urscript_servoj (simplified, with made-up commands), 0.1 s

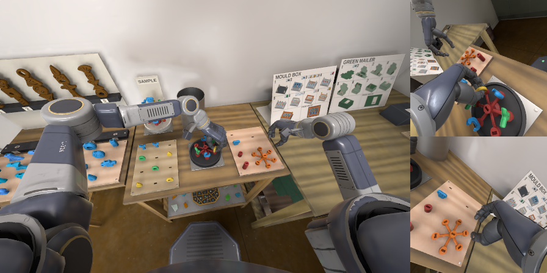R joints 82 52 -70 113 53 -82 7, 451 -328 113, 0 0 -100, 99 13 0, 33, tips 14 23 125, 24 70 126, 7 71 125, -10 40 66, -22 39 60. L joints 15 88 -102 76 122 -54 -58, 445 -67 79, -1 0 -100, 27 96 0, 3, tips 15 -38 124, 23 -55 125, 6 -57 124, -10 -43 56, -22 -41 51. Torso joints 637. Base. Head -3 52. Camera 108 -5 592, 62 -3 -79, -5 -100 0
right: servoj([1.4280, 0.9034, -1.2259, 1.9661, 0.9255, -1.4307, 0.1198])
right: rq_move(168)
right: set_thumb([0.014, 0.023, 0.125])
right: set_index([0.024, 0.070, 0.126])
right: set_middle([0.007, 0.071, 0.125])
right: set_ring([-0.010, 0.040, 0.066])
right: set_little([-0.022, 0.039, 0.060])
left: servoj([0.2591, 1.5290, -1.7788, 1.3219, 2.1363, -0.9434, -1.0103])
left: rq_move(248)
left: set_thumb([0.015, -0.038, 0.124])
left: set_index([0.023, -0.055, 0.125])
left: set_middle([0.006, -0.057, 0.124])
left: set_ring([-0.010, -0.043, 0.056])
left: set_little([-0.022, -0.041, 0.051])
set_torso([0.637])
set_base([0.000, 0.000, 0.0000])
set_head([-0.0521, 0.9013])

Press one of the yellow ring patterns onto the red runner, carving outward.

right: servoj([1.4232, 0.9050, -1.2251, 1.9591, 0.9258, -1.4288, 0.1191])
right: rq_move(169)
right: set_thumb([0.015, 0.023, 0.125])
right: set_index([0.024, 0.071, 0.126])
right: set_middle([0.006, 0.071, 0.125])
left: servoj([0.2537, 1.5077, -1.7858, 1.3038, 2.1259, -0.9399, -1.0245])
left: rq_move(255)
left: set_thumb([0.020, -0.068, 0.110])
left: set_index([0.020, -0.040, 0.118])
left: set_middle([0.005, -0.044, 0.117])
left: set_ring([-0.010, -0.043, 0.055])
left: set_little([-0.022, -0.041, 0.052])
